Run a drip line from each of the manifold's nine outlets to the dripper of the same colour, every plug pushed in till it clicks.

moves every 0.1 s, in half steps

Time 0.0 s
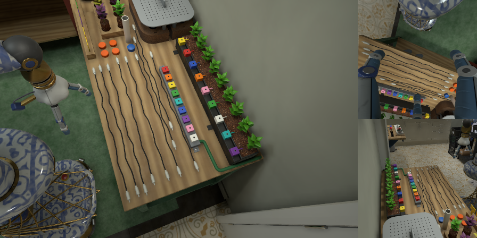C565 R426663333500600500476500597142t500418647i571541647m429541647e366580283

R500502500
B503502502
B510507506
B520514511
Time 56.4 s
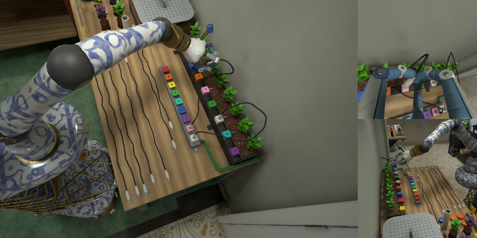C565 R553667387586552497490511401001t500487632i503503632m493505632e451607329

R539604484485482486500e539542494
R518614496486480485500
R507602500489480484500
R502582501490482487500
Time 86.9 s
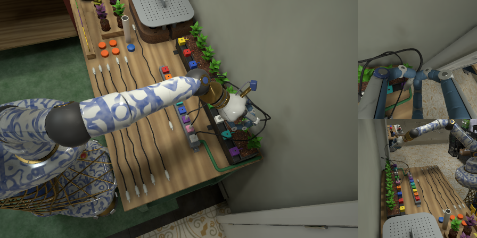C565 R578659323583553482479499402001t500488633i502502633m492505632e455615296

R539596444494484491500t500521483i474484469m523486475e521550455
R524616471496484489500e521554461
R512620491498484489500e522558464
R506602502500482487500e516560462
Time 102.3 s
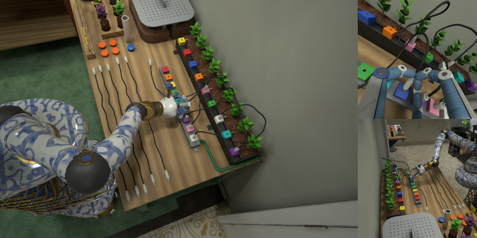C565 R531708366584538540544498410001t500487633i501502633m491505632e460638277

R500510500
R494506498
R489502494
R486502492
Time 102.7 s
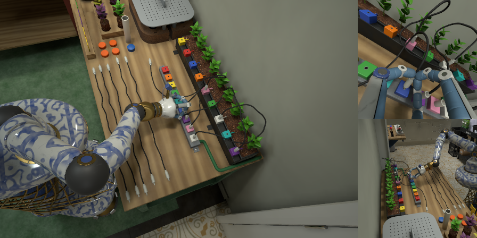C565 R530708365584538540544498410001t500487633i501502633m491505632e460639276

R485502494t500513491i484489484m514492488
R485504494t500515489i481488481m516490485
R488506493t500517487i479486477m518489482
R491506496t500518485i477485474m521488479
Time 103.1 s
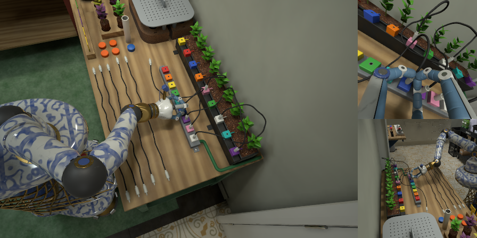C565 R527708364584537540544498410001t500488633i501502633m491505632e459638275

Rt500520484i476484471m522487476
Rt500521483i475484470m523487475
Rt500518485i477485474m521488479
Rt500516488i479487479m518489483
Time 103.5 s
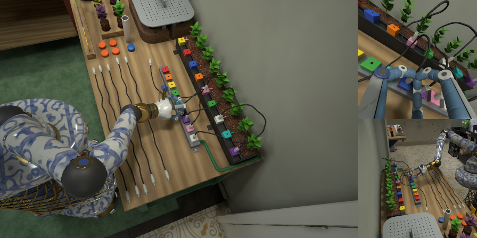C565 R527708364584537540544498410000t500488633i501502633m492505632e459638274

Rt500515489i481488481m517490485
R500512500t500516488i480487479m518490483
R502518501
R503522500t500517487i479487478m519489482
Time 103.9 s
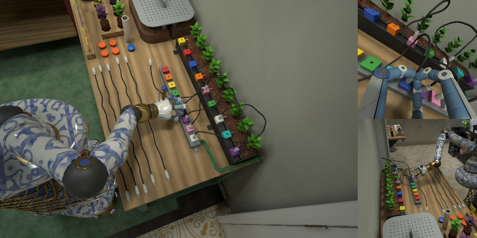C565 R527709364584537540544498410000t500488633i501502633m492505632e459639275

R501524498i479486477m519489481
R500526500t500518486i478486476m520488480
R502526501
R500522500t500518485i477485474m520488479
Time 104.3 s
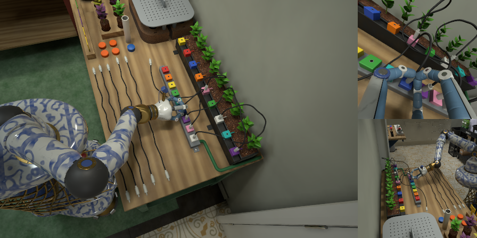C565 R527710364584537540544498410000t500488633i501502633m492505632e460641274

Rt500517487i479486478m519489482
R500512500t500515489i481488481m516490485
R500504500t500512491i484489485m513492488
R500502500t500510493i487491489m510494491
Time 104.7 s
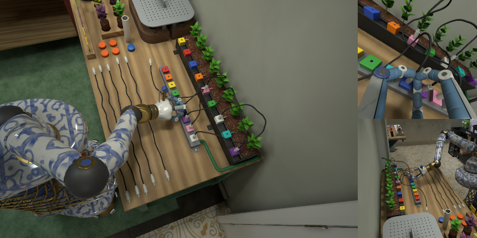C565 R527710364584538540544498410000t500488633i501502633m492505632e460640275

Ri488491490m510494492
Ri487491489
Rt500511492i486491487m512493490
hold
R501504498t500508494i492494491m508496493
Rt500499497i505501497m499501498
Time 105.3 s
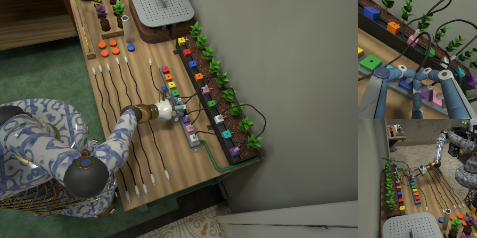C565 R527710364584538540544498410002t500487634i501503633m491505632e459640275

Rt500493499i515507499m492505500
Rt500492500i518508500m491505501
Rt500492500i517508501
Rt500497500i507504501
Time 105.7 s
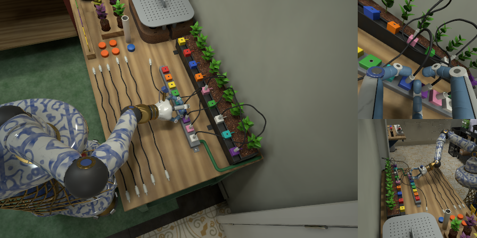C565 R527710364584538540544498410026t500478633i519510632m482510632e459640275

Ri502501501
Rt500501500
R498498499
R495492496i499500500
R485486494
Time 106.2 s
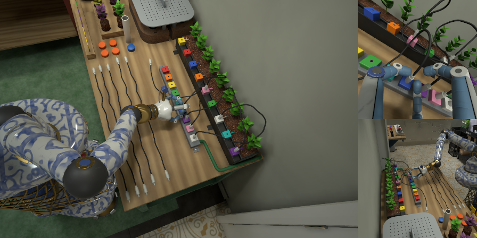C565 R527709363584538540544498410027t500479632i519511633m482511633e459639274

R476480489
R460470483e471464479
R445464480
R429458495506508515500
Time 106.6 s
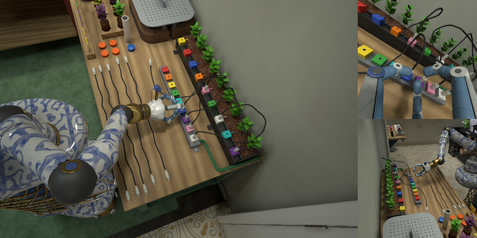C565 R518703360584538540544498410027t500479632i518511633m482511633e453632270

R419456519513516532500
R428472556518526546500
R449490589524536555500e515442594
R465500611526542559500e533472604
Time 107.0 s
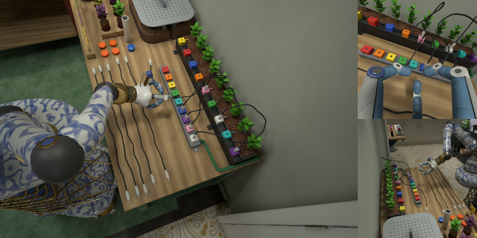C565 R503696370575558531523521405027t500479632i518511633m482511633e452617282

R470504615526544556500e540494604
R473506614524548555500e543510607
R476510614522552554500e542524608
R474510613519554551500e537534612
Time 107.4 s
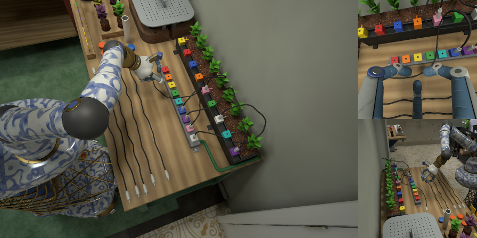C565 R497698395556581520476539411027t500479632i518511633m482511633e461620306

R474510613516556549500e530542614
R475514611513558547500e521548620
R478522608509560544500e511554623
R481546596506562542500e503564617
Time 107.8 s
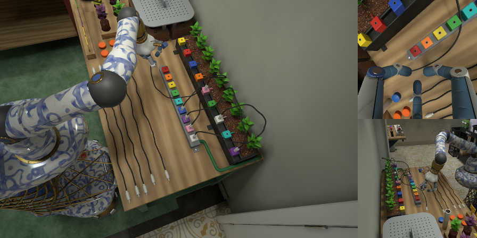C565 R491700416533594511433531432027t500479632i518511633m482511633e466631333

R485570578503562540500e497574605
R493580550499556534500
R499574522498548526500
R504558505497536518500
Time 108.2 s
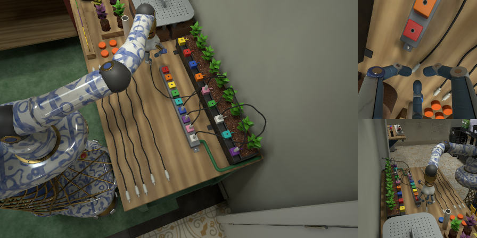C565 R487716431505600501404505473027t500479632i518511633m482511633e465646351

R503540500497524510500
R500522500499512504500
R500508500
hold
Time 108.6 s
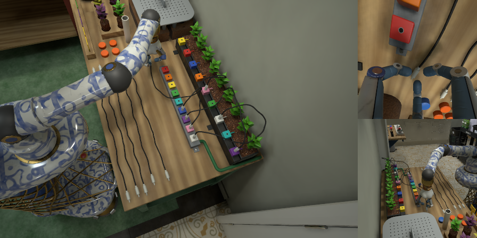C565 R487722431500600500401500484027t500479632i518511633m482511633e465650353

hold
R495518496
R489534494
R488536496
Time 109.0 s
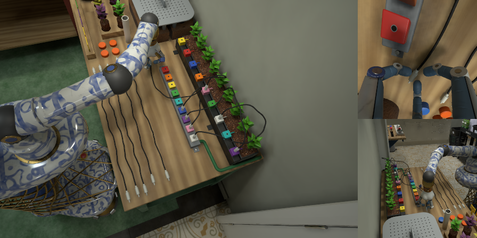C565 R486726430500600500401500484027t500479632i518511633m482511633e466651352

R494532498
R498526499
R498520499
R498512499
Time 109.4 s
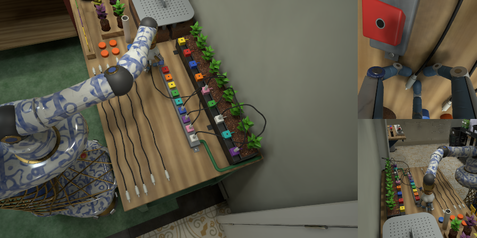C565 R485730430500600500401500484026t500479632i518511632m482510632e466654352

R500506500
hold
R500506500
Rt500502501i498499501m502499501
Rt500504501i496498501m504498501
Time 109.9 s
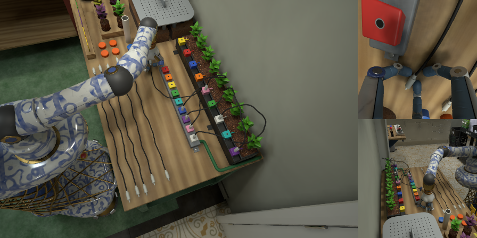C565 R485730430500600500401500484024t500480632i517510632m482510632e466654352

hold
Rt500504500i496497500m504498500
Rt500504500i496497500m504498500
Ri496497500m504498500
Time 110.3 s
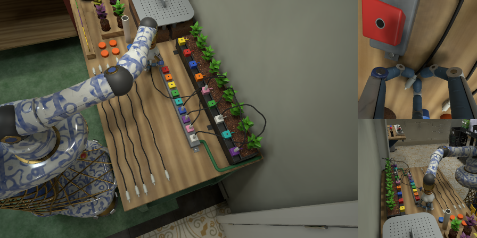C565 R485730430500600500401500484014t500485632i513507632m487508632e466654352

Rt500498500i496498500m499500500
Ri496497500
Ri496497500
Ri496498501
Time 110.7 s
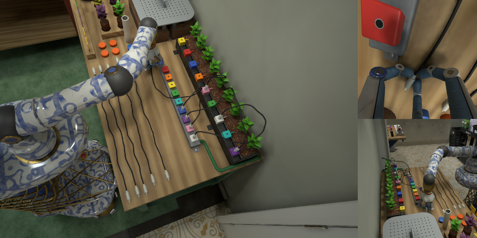C565 R485731430500600500401500484013t500483632i509505632m486508632e466654352

Ri496498501
Ri496498501
Ri496498501
Ri496498501
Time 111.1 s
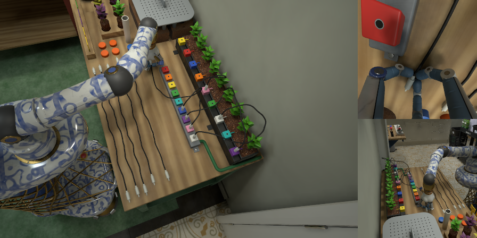C565 R485731430500600500401500484010t500482632i504503632m486508632e466654352

Ri496497501
Rt500501500i500499500
Rt500509496i491494492m510494494
Rt500516490i483490481m520489484
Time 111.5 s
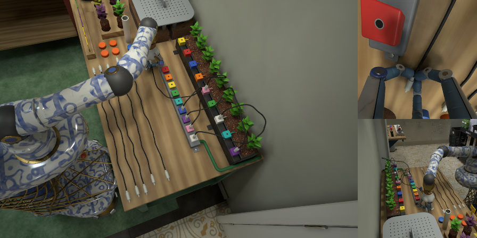C565 R485731430500600500401500484004t500485631i502502631m489506630e466654352

R500504500t500520486i477487473m524486478
R500496500t500519486
R500484500t500517488i478487477m519489482
R500464500t500514491i481489483m515491487
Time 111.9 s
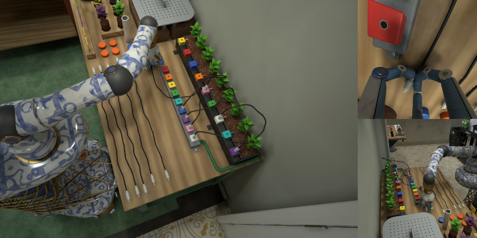C565 R485728430500600500401500484001t500487631i502502631m492505630e466653352

R500446500501498498500t500510494i485491488m511494491
R500426500502488491500t500509495i487492490m509495493
R497412500502478484500t500510494i486491488m510494491e493442482
R497398500502470477500t500513492i483490485m513492489e489432477
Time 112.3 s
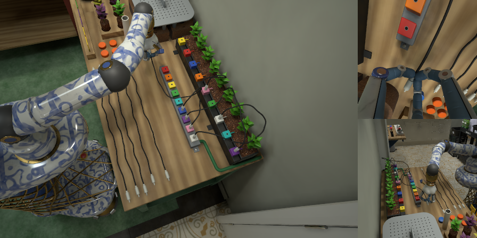C565 R485711430509600502404509473001t500486632i502502632m492505631e465643350

R502390497501466471500t500515490i481488482m515491486e483424475
R514388495498464469500t500516488i479487478m518489483e478428479
R530392493495464469500t500518486i477486475m520488480
R554406490493464470500t500520484i475485471m522487477
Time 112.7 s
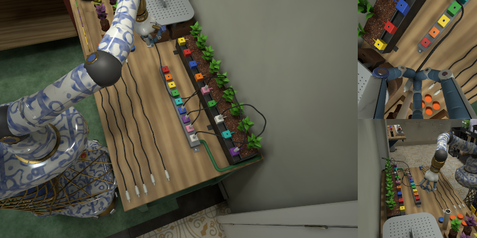C565 R490686429531595506420529448001t500487632i502502632m492505631e461629345

R575422486491466468500
R590438482488468466500
R599448481485468466500
R603450482483470465500
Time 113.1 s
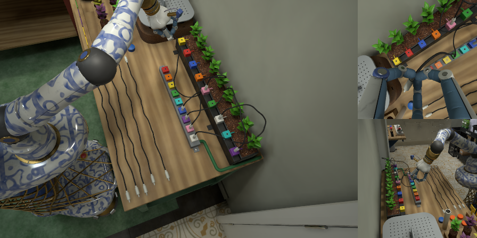C565 R511672426551586508444540427000t500488632i502502632m492505631e459623342

R603454482481470466500
R604460480478472466500
R604474480476474465500
R592516483473474465500e514520498
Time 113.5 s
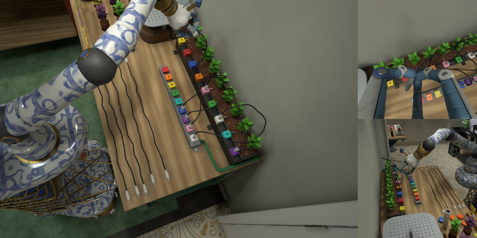C565 R534664422569572507471536411000t500488632i502502632m492505631e459623342

R574564488471476466500e520532497
R546600494469478465500e518534503
R518616499468480466500e514536511
R503606502465482467500
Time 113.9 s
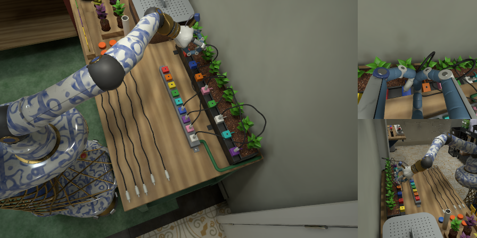C565 R543684420584553503493518402000t500488632i502502632m492505631e463630343

R502586501465484469500t500518486i476485474m520488479
R499560502469488475500t500515489i480487480m517490484
R500540500475492479500t500512492i484490486m512492489
R500522500486496489500t500510494i486491489m510494492
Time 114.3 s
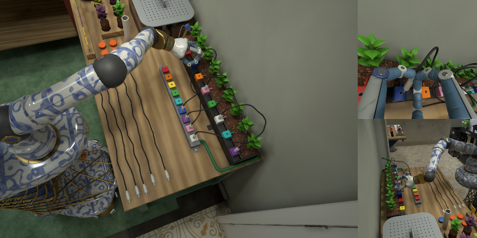C565 R544695421593538501502497400001t500487632i502502632m492505631e463637349

hold
hold
R498506499504502498500
R498510499507504498500
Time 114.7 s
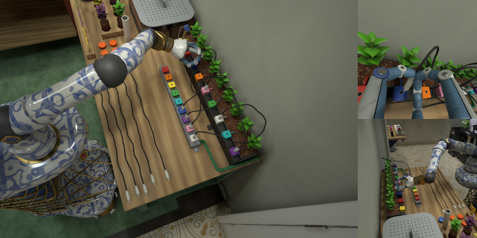C565 R543695420593537501502498400001t500487633i502502633m492505632e463638350

R498512499508504499500
R498512499507502498500m511493491
R498512499504502498500
R498512499
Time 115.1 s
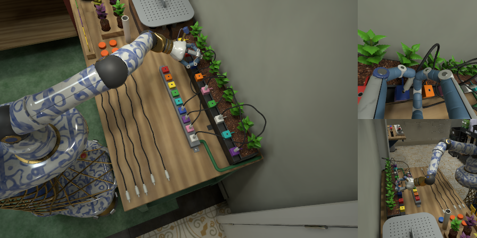C565 R543697420593536500500502400001t500487633i502502633m492505632e464639350

R500510500
R498510499
R493506500
R487502500
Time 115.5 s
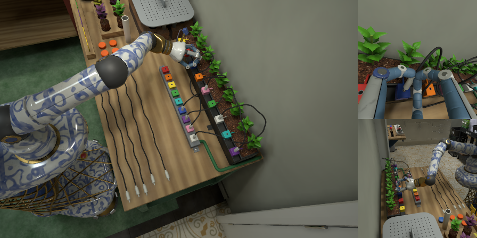C565 R542698420594535500499502400001t500487633i502502633m491505632e464640351

R483502500500500503500t500513491i483489484m514492488
R483502500t500515489i481488481m516491485
R483504500t500517488i479487478m518489483
R483506500499500502500t500519486i477486475m520488480
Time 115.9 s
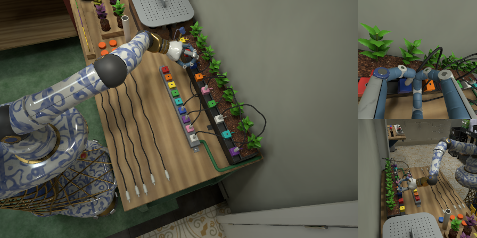C565 R539698420593536500500502400001t500487633i502502633m492505632e463638350

R488506499t500516488i479487479m518490483
R496506499t500515489i481488481m516491485
Ri480487480m517490484
Rt500516488i480487479m518490483
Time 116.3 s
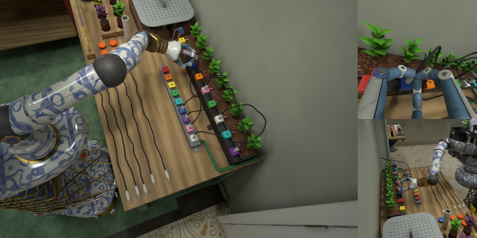C565 R538698420593537500499502400001t500487633i502502633m492505632e463638350

Ri479487478
Rt500517487i479486477m519489482
R500510500i478486477m519489481
R500516500t500518486i478486475m520489480
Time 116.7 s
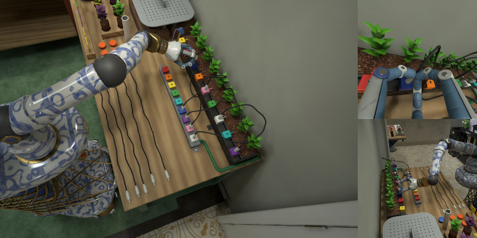C565 R538699420593537500499502400000t500488633i502502633m492505632e463638350

R500520500i477486475m520488480
R498524499t500519485i477485474m521488479
R500528500i476485473m521488478
R500524500i476485472
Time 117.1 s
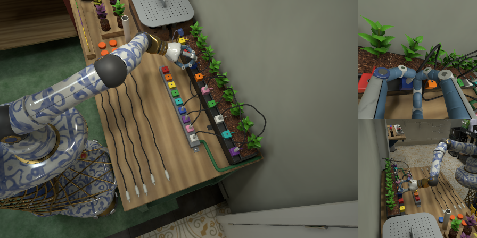C565 R538700420593536500499503400000t500488633i502502633m492505632e463639351

R500526500t500520484m522487477
Ri475484471m522487476
R500518500t500521483i474484470m523487475
R500508500
R498504499
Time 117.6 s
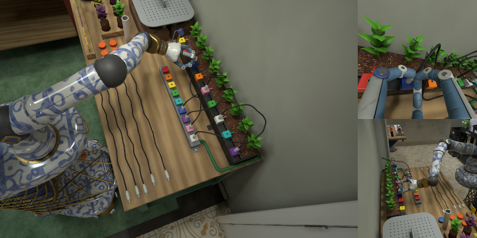C565 R538700420593537500499502400000t500488633i502502633m492505632e463639351

R498504499
hold
hold
R501504498t500520483i475484470m522487475
R501502498t500513489i484490482m515491484
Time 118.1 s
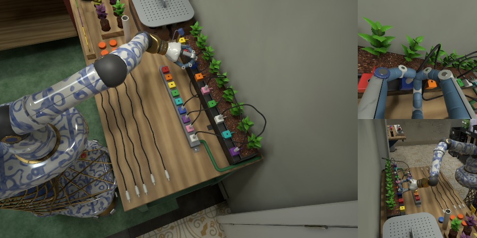C565 R538700420593537500499502400000t500488633i502502633m492505632e463639351

R498498499t500500497i503500495m501499496e502496491
R493492500t500492500i515508499m491505500
R483484500t500491501i518508500m490505501
R468474499t500491501i518508502
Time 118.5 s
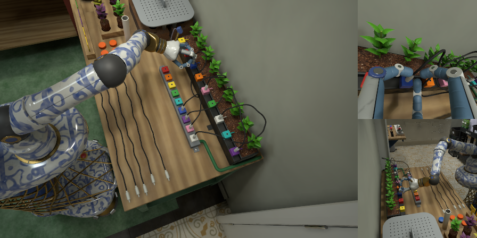C565 R535697420593537500500502400021t500480633i515509631m484509632e463637350

R454470498t500497500i508504501
R439464495498500503500i502501501
R421460479484500515500i498499500
R413458456468502526500t500501500e473428470
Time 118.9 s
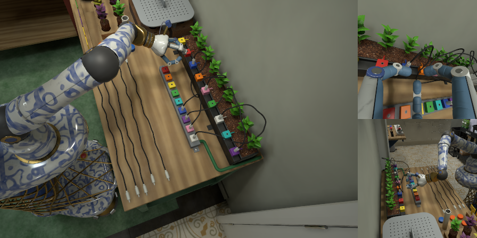C565 R520689417590543498500494400027t500478632i519511632m482510632e459627347

R422472427453500540500e476430455
R440490403446496550500e481438441
R454502391448490554500e486450428
R461508384453486557500e489460420
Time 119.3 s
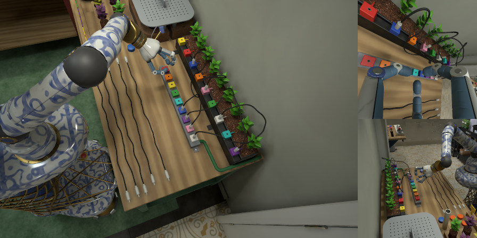C565 R507687395572567482514460410026t500479633i518510632m482510632e456614335

R467512383458482556500e490468416
R468514382465478554500e489474410
R466514381472476554500e487480403
R465512382478474551500e484484401
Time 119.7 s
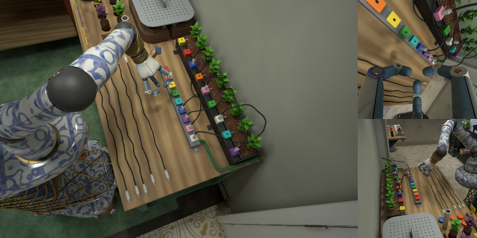C565 R500690369546585473547451426026t500479633i518510632m482510632e453608315

R465514382483470550500e477490396
R466514381487468548500e472496393
R468514379493468542500e465504389
R466514381497466540500e459510387
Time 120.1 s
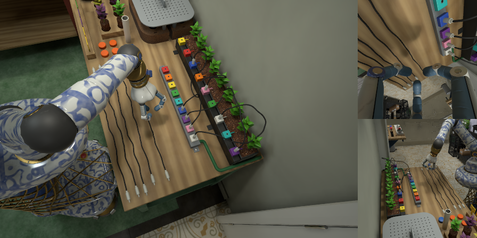C565 R492693344524594475576466445026t500479633i518510632m482510632e448607292

R465516379500464537500e452518387
R465516379503462532500e443524386
R465514379507462528500e433532388
R464514381507462525500e426538395
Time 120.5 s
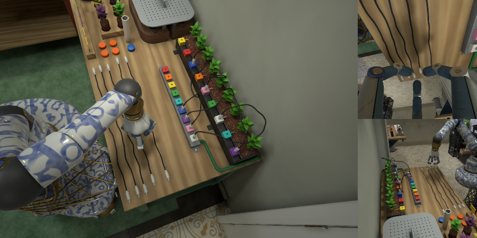C565 R484696318509598483594486470026t500479633i518510632m482510632e435613267

R464516381507460520500
R465516382510460517500
R466520381512460514500
R467528386510460510500
